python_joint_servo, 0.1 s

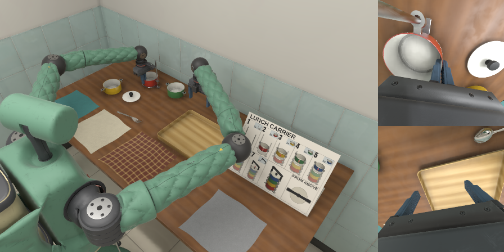R joints 90 18 -81 80 88 -99 61, 878 41 949, 0 0 -100, 0 -100 0, 110. L joints 99 53 -109 72 99 -80 -73, 915 544 825, 0 -1 -100, -100 0 0, 4. Torso joints 532. Base. Camera -102 -771 1931, 55 49 -68, 67 -75 -1
right.servo_j([1.578, 0.319, -1.417, 1.388, 1.540, -1.719, 1.067])
right.gripper.move(0.110)
left.servo_j([1.725, 0.925, -1.904, 1.256, 1.724, -1.389, -1.266])
left.gripper.move(0.004)
torso.move(0.532)
base.move(0.000, 0.000, 0.000)

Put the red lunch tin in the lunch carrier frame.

left.servo_j([1.724, 0.924, -1.904, 1.253, 1.725, -1.389, -1.268])
left.gripper.move(0.044)
